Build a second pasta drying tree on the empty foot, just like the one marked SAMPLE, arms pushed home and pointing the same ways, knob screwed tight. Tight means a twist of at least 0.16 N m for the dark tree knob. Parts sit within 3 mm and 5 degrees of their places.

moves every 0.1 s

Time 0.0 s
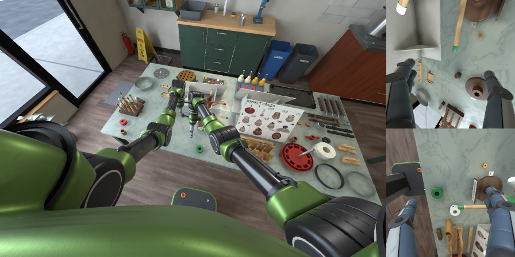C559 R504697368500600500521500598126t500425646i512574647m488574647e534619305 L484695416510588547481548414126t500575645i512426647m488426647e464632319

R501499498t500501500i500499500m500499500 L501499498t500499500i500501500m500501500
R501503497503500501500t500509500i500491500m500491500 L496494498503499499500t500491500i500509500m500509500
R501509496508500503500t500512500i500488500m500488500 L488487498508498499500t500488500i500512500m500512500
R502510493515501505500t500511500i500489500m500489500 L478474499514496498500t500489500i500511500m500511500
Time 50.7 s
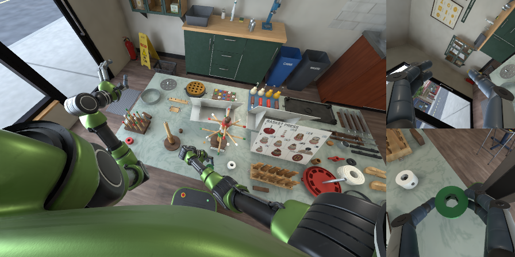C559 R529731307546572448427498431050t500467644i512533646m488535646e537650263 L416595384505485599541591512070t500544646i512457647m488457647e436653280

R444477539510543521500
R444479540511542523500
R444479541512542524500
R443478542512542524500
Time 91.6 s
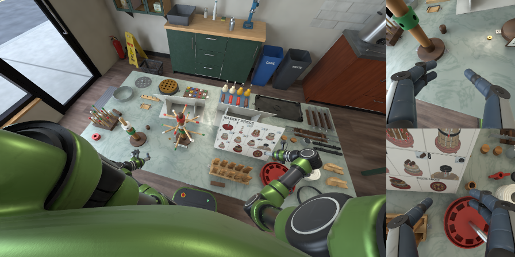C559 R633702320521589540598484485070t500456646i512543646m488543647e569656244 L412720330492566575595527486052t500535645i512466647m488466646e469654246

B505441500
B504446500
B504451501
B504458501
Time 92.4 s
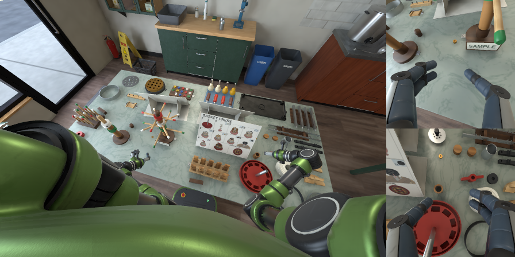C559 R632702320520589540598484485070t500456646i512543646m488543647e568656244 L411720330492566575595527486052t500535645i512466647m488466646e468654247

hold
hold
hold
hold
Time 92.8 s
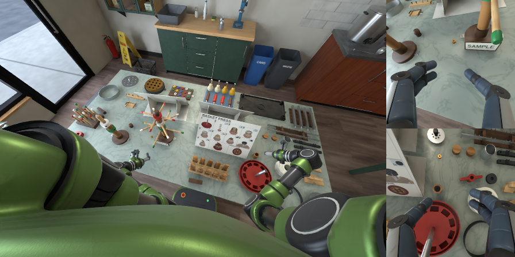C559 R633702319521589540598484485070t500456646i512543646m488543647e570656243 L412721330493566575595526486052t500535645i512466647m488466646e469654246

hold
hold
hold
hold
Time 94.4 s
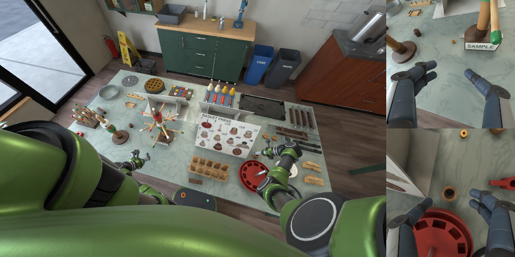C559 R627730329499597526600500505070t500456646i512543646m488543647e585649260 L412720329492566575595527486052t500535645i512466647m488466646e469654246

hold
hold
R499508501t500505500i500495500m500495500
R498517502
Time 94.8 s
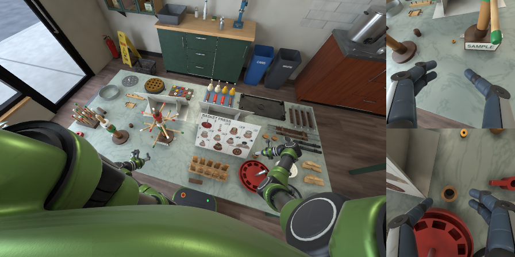C559 R627731330499597526600500505066t500458646i512541646m488541647e585649260 L412720329492566575595527486052t500535645i512466647m488466646e469654246

R497527503t500505500i500495501m500495500
R497531503t500501500i500499501m500499500
R497528503t500509498i500493499m500493499
R498523502t500502500i500497500m500497500
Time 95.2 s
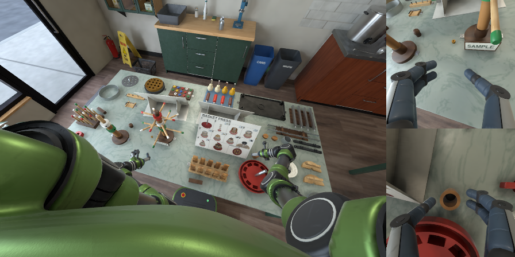C559 R626741331499597526600500505054t500465645i512536646m488536646e589647264 L412720329492566575595527486052t500535645i512466647m488466646e469654246

R498513501t500509499i500493499m500493499
Rt500497500i500501500m500501500
Rt500497500
hold
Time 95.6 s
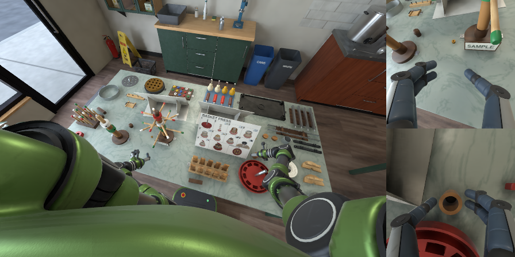C559 R626744331499597526600500505054t500464645i512535646m488535646e591645266 L412720329492566575595527486052t500535645i512466647m488466646e469654246

hold
hold
Rt500505500i500495500m500495500
hold
hold
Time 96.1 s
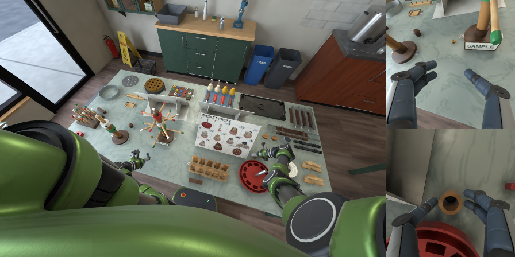C559 R626744331499597526600500505048t500467645i512532646m488532646e591645266 L412720329492566575595527486052t500535645i512466647m488466646e469654246

Rt500505500i500495500m500495500
Ri500495500m500495500
Rt500504500
Rt500504500i500496500m500496500
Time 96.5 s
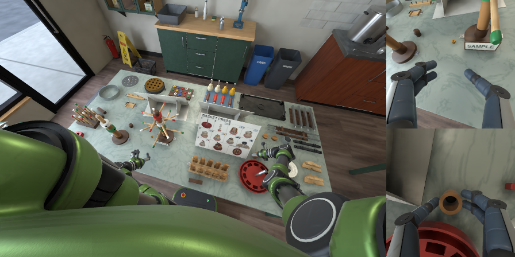C559 R626744331499597526600500505038t500472645i512527646m488527646e591645266 L412720329492566575595527486052t500535645i512466647m488466646e469654246

Rt500504500i500496500m500496500
Rt500504500i500496500m500496500
Rt500499500i500496500m500501500
Ri500496500m500501500
Rt500505499i500497499m500496499
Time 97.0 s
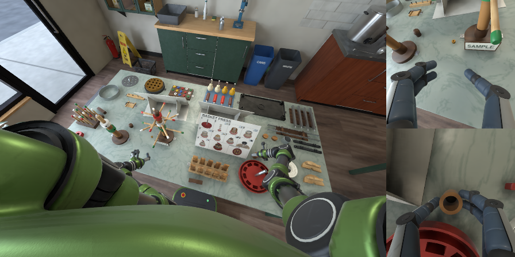C559 R626744331499597526600500505035t500472645i512523647m488526647e591645266 L412720329492566575595527486052t500535645i512466647m488466646e469654246

Rt500517495i500490497m500487497
Rt500519494i500489497m500486497
R500492500t500519493i500487496m500485496
R500479500t500519493i500485495m500483495
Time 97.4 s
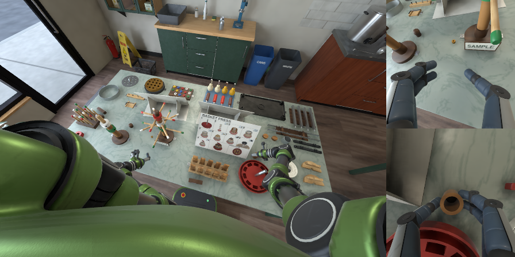C559 R626743331499597526600500505031t500476644i512523646m488525647e590645266 L412720329492566575595527486052t500535645i512466647m488466646e469654246

R500461504501498497500
R501444513501494491500
R500433521501491483500t500521492i500483494m500480494
R498428527499490477500t500524490i500480493m500478492
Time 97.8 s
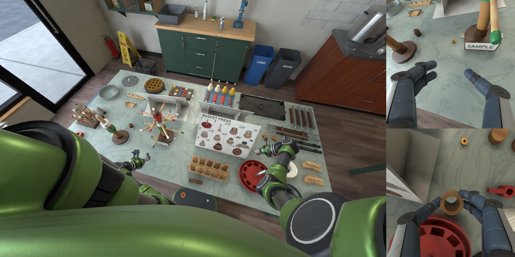C559 R627728335506596527599491510030t500476644i512522646m488525647e583649262 L412720329492566575595527486052t500535645i512466647m488466646e469654246

R494429527494494473500t500527488i500478491m500476491
R491433525488501471500i500478492
R487442521483511471500t500526489
R484454516480520472500
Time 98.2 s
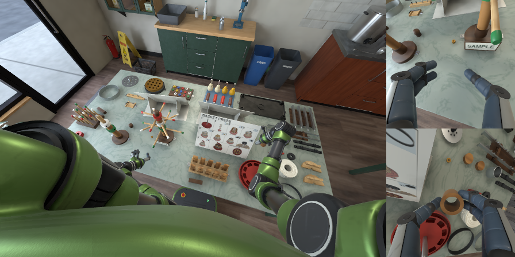C559 R626706343536592515591462514030t500477644i512522646m488525646e576651264 L412720329492566575595527486052t500535645i512466647m488466646e469654246

R478463512479527472500
R470469510479533472500
R458473512481535475500
R443476517483535481500
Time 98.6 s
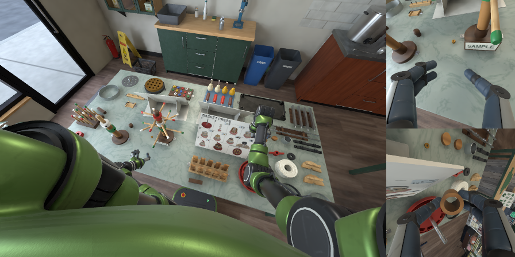C559 R617694346561576477577437498030t500477644i512522646m488525646e571646277 L412720329492566575595527486052t500535645i512466647m488466646e469654246

R430480515490532490500
R421482508501528499500
R420479496513524505500
R423471485523522506500
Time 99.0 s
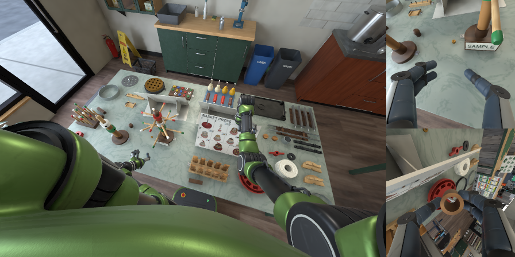C559 R593687350554570454568431475030t500477644i512522646m488525646e564642285 L412721329493566574595526486052t500535645i512466647m488466646e470654245

R428460478529520507500
R432452476531518508500
R435445477531516509500
R438443478532514510500
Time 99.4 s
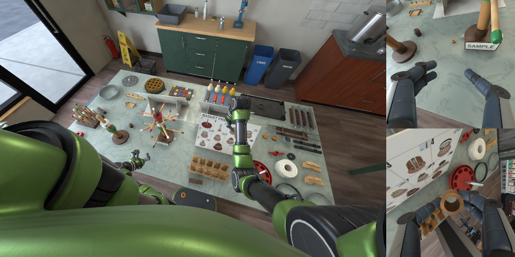C559 R568673345540587471564451440030t500477644i512522646m488525646e558650271 L412720329493566575595526486052t500535645i512466647m488466646e470654246

R441443479532513511500
R445445478532511511500
R453450480529510511500
R462458482524508509500
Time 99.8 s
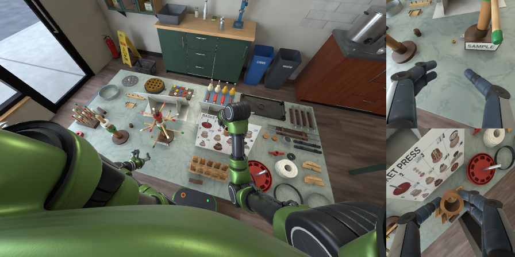C559 R549655339527596501558485420030t500477644i512522646m488525646e554654259 L413721329493566575595526486052t500535645i512466647m488466646e470654246

R475471487517505507500
R486484493
hold
R499498499
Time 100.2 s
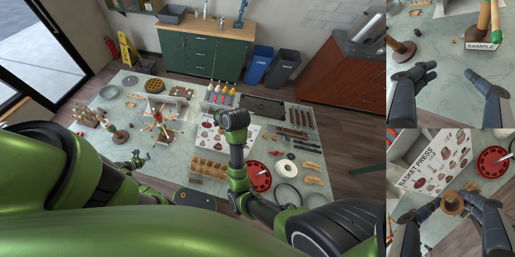C559 R542648337522597514554500416030t500477644i512522646m488525646e553655255 L413720330493566575595526486052t500535645i512466647m488466646e470654246

hold
hold
hold
hold
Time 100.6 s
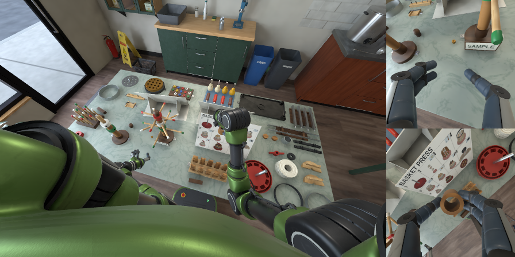C559 R542648337522597514554500416030t500477644i512522646m488525646e553655254 L412721329493566575595526486052t500535645i512466647m488466646e470654246

R501499498
R502500498
hold
hold
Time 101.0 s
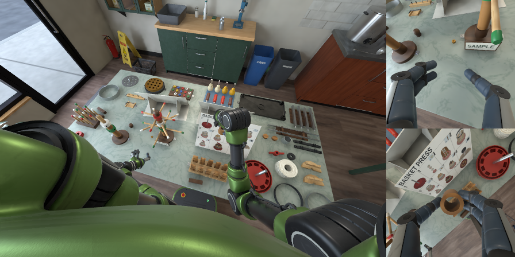C559 R542648337522597514554500416030t500477644i512522646m488525646e554655254 L413721329493566575595526486052t500535645i512466647m488466646e470654246

R500499498t500525490m500475490
hold
hold
hold
B500502500
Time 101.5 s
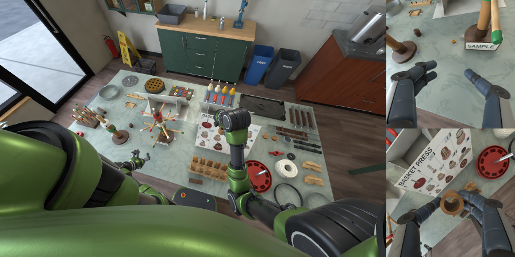C559 R542648336522597514554500416030t500477644i512522646m488525646e554655254 L412720329493566575595526486052t500535645i512466647m488466646e470654246

B500507500
B500513500
B500518500
B500523500
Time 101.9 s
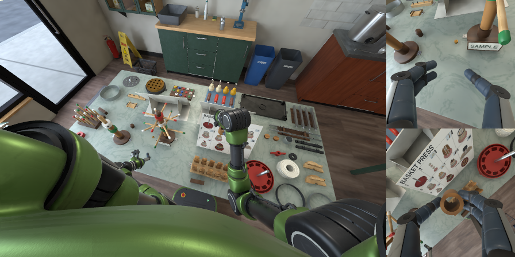C559 R542648337521597514554500416030t500477644i512522646m488525646e552655254 L412720330492566575595527486052t500535645i512466647m488466646e468654246

B499528500
B499533500
B499538500
B500542500
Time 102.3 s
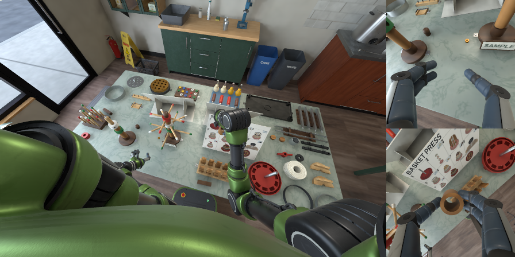C559 R542648336521597514554500416030t500477644i512522646m488525646e553655254 L412720330492566575595527486052t500535645i512466647m488466646e469654246

B500546500
B499550500
B499554500
B499557501
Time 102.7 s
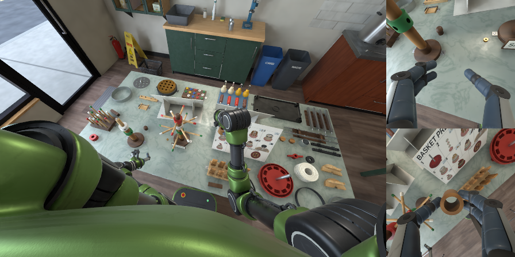C559 R542648336521597514554500416030t500477644i512522646m488525646e553655254 L412720329492566575595527486052t500535645i512466647m488466646e469654246

B499561501
B499564500
B500566500
B499567500
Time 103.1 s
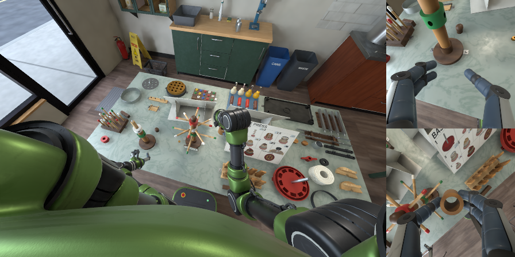C559 R542648337522597514554500416030t500477644i512522646m488525646e553655254 L412720330492566575595527486052t500535645i512466647m488466646e469654246

B499569500
B499570500
B500571501
B499572501
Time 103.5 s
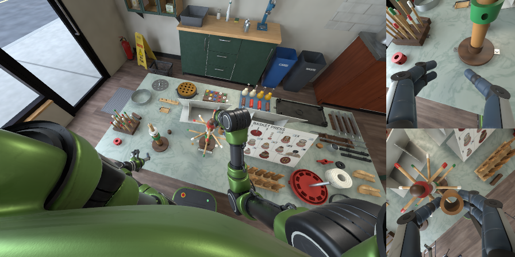C559 R542648336522597514554500416030t500477644i512522646m488525646e553655254 L412720329493566575595527486052t500535645i512466647m488466646e469654246

B499572500
B499571500
B499570500
B499570500
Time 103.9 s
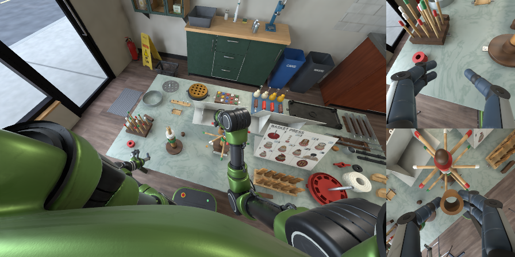C559 R542648336522597514554500416030t500477644i512522646m488525646e554655254 L413721329493566575595526486052t500535645i512466647m488466646e470654246

B499568500
B499566500
B499564500
B499561500
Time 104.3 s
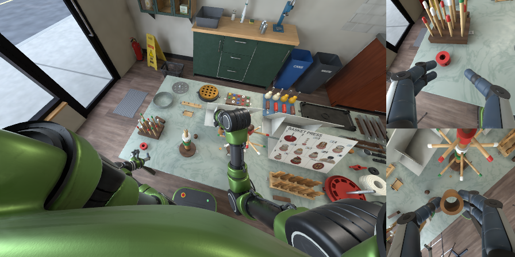C559 R542648336522597514554500416030t500477644i512522646m488525646e554655254 L413721329493566575595526486052t500535645i512466647m488466646e470654246

B499558501
B499554501
B500551500
B500547500
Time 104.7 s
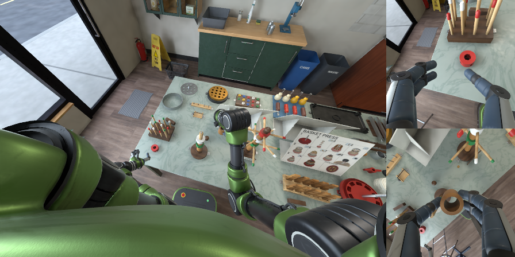C559 R543648336522597514554500416030t500477644i512522646m488525646e554655254 L413721329493566575595526486052t500535645i512466647m488466646e470654246

Rt500524491i500478491 B500543500
B499539500
B499534500
B500529500
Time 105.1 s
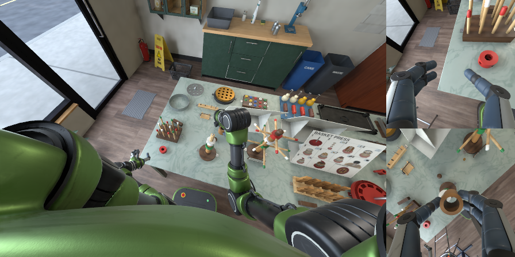C559 R543648336522597514554500416030t500476644i512521646m488524646e554655254 L413721329493566575595526486052t500535645i512466647m488466646e470654246

B500524500
B500519500
B500514500
B500508500
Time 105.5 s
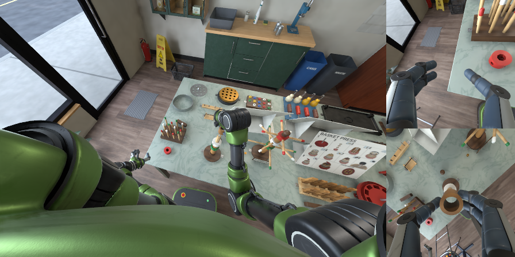C559 R543648336522597514554500416030t500476645i512521646m488524646e554655254 L413721329493566575595526486052t500535645i512466647m488466646e471654246

hold
hold
R502500498
R502505500
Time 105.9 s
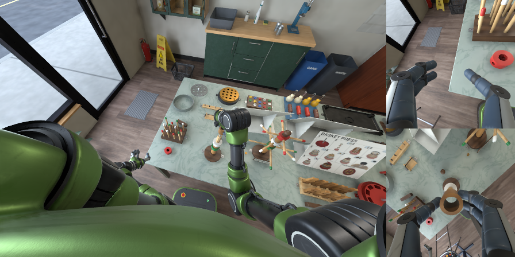C559 R542648336522597514554500416030t500476645i512521646m488524646e553655254 L413720329493566575595527486052t500535645i512466647m488466646e470654246

R502512503
R503520504
R503525503500501500500
R502525501
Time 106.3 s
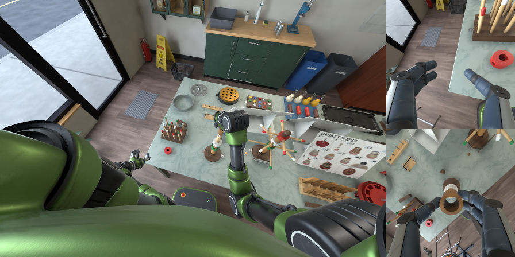C559 R543654338522597514554500416030t500476645i512521646m488524646e555655251 L413721329493566575595526486052t500535645i512466647m488466646e470654246

R502521500
R501513499
hold
hold
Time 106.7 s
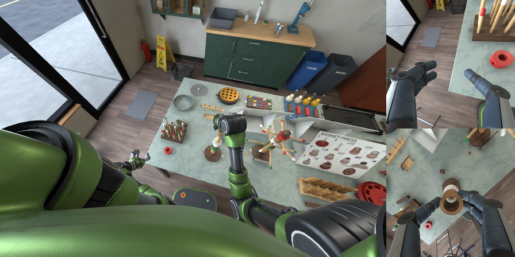C559 R543659338522597514554500416030t500476645i512521646m488524646e555656248 L412720330492566575595527486052t500535645i512466647m488466646e469654246

hold
hold
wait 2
R500499499
hold
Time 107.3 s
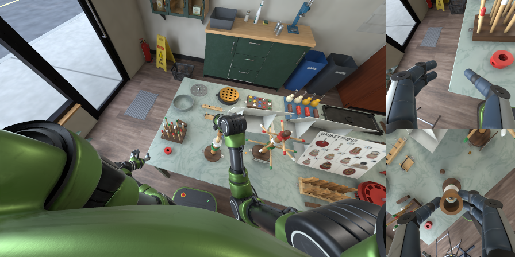C559 R543659338522597514554500416030t500476645i512521646m488524646e555656247 L412720330493566575595526486052t500535645i512466647m488466646e470654246

hold
R500500499
R500503499498500502500
R500505499497500503500
R500506499
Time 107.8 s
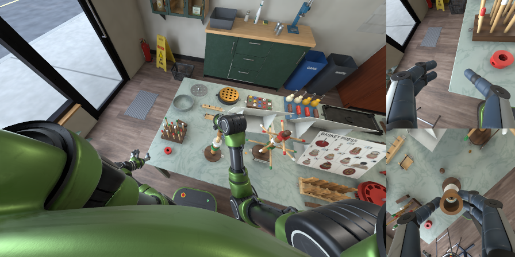C559 R543660339520597512554499416030t500476645i512521646m488524646e555656248 L413721330493566575595526486052t500535645i512466647m488466646e470654246

R500506499498500502500
R500506499
R500506499
R500506499
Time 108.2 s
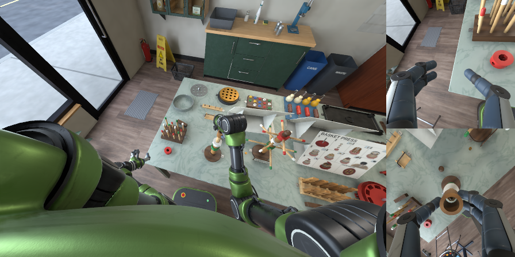C559 R543662339518598510554499416030t500476645i512521646m488524646e556656248 L412721329493566575595526486052t500535645i512466647m488466646e470654246

R500506498
R500506498
R500505498
R500505499
